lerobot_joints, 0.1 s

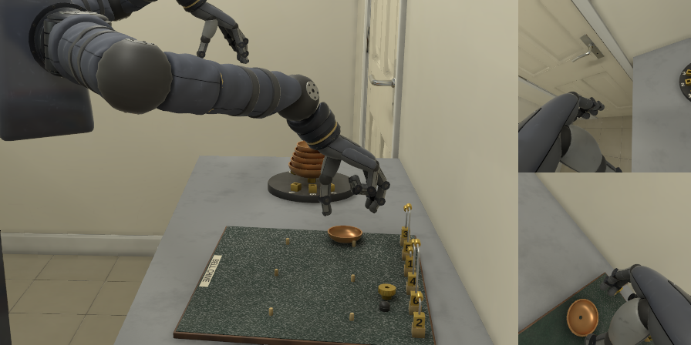R joints 87 96 -101 116 59 -48 44, 450 -472 75, 1 0 -100, 98 -19 1, 66, tips 15 6 124, 24 87 126, 6 87 126, -10 40 66, -21 39 60. L joints 94 39 -74 123 66 -99 78, 484 105 247, 0 0 -100, -100 0 0, 96, tips 15 12 123, 21 -106 124, 4 -106 125, -13 -107 122, -28 -104 102. Torso joints 700. Base. Camera -248 -1460 491, 45 85 -29, 88 -47 0
{"right_j1.pos": 87.1, "right_j2.pos": 96.2, "right_j3.pos": -100.7, "right_j4.pos": 116.3, "right_j5.pos": 58.6, "right_j6.pos": -47.6, "right_j7.pos": 44.1, "right_grip.pos": 69, "right_thumb_x.pos": 14.6, "right_thumb_y.pos": 6.1, "right_thumb_z.pos": 124.3, "right_index_x.pos": 24.2, "right_index_y.pos": 87.4, "right_index_z.pos": 125.8, "right_middle_x.pos": 6.4, "right_middle_y.pos": 87.0, "right_middle_z.pos": 125.6, "right_ring_x.pos": -9.8, "right_ring_y.pos": 40.3, "right_ring_z.pos": 65.9, "right_little_x.pos": -21.2, "right_little_y.pos": 39.4, "right_little_z.pos": 59.6, "left_j1.pos": 93.7, "left_j2.pos": 39.0, "left_j3.pos": -73.7, "left_j4.pos": 122.6, "left_j5.pos": 65.5, "left_j6.pos": -98.5, "left_j7.pos": 78.2, "left_grip.pos": 100, "left_thumb_x.pos": 15.1, "left_thumb_y.pos": 12.0, "left_thumb_z.pos": 123.1, "left_index_x.pos": 21.1, "left_index_y.pos": -105.7, "left_index_z.pos": 124.2, "left_middle_x.pos": 4.0, "left_middle_y.pos": -106.2, "left_middle_z.pos": 125.3, "left_ring_x.pos": -12.5, "left_ring_y.pos": -106.9, "left_ring_z.pos": 121.6, "left_little_x.pos": -28.1, "left_little_y.pos": -104.4, "left_little_z.pos": 102.2, "t1.pos": 699.9, "forward.pos": 0.0, "left.pos": 0.0, "turn_left.pos": 0.0}

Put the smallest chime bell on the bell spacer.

{"right_j1.pos": 86.9, "right_j2.pos": 96.9, "right_j3.pos": -100.7, "right_j4.pos": 116.3, "right_j5.pos": 59.1, "right_j6.pos": -47.0, "right_j7.pos": 43.0, "right_grip.pos": 68, "right_thumb_x.pos": 14.7, "right_thumb_y.pos": 6.2, "right_thumb_z.pos": 124.3, "right_index_x.pos": 24.2, "right_index_y.pos": 87.6, "right_index_z.pos": 125.8, "right_middle_x.pos": 6.3, "right_middle_y.pos": 87.2, "right_middle_z.pos": 125.7, "right_ring_x.pos": -9.9, "right_ring_y.pos": 40.5, "right_ring_z.pos": 65.2, "right_little_x.pos": -21.9, "right_little_y.pos": 39.2, "right_little_z.pos": 58.9, "left_j1.pos": 93.8, "left_j2.pos": 38.9, "left_j3.pos": -73.8, "left_j4.pos": 122.6, "left_j5.pos": 65.5, "left_j6.pos": -98.5, "left_j7.pos": 78.2, "left_grip.pos": 100, "left_thumb_x.pos": 15.1, "left_thumb_y.pos": 12.0, "left_thumb_z.pos": 123.1, "left_index_x.pos": 21.1, "left_index_y.pos": -105.7, "left_index_z.pos": 124.2, "left_middle_x.pos": 4.0, "left_middle_y.pos": -106.2, "left_middle_z.pos": 125.3, "left_ring_x.pos": -12.5, "left_ring_y.pos": -106.9, "left_ring_z.pos": 121.6, "left_little_x.pos": -28.1, "left_little_y.pos": -104.4, "left_little_z.pos": 102.2, "t1.pos": 699.9, "forward.pos": 0.0, "left.pos": 0.0, "turn_left.pos": 0.0}
